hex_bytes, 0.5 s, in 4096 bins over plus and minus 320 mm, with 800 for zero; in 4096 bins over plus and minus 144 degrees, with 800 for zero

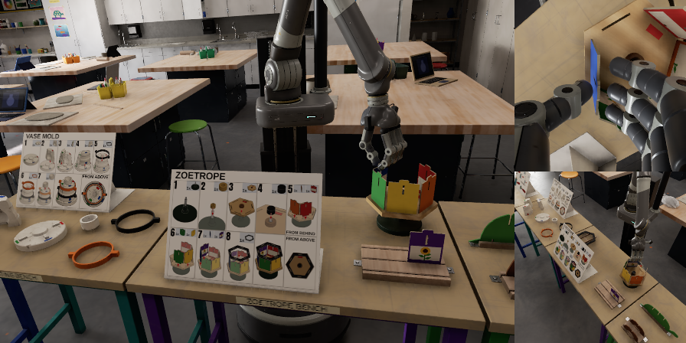R 357 470 1096, 9 99 -10, 64 -13 -76, 16, tips 0 -21 176, 30 18 178, 0 18 178, -30 18 178. Base. Camera 673, -3 40 91, 100 7 0

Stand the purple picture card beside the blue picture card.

71C98C71E77D7F38ADE7C800800800800800800800800800800800800800800800
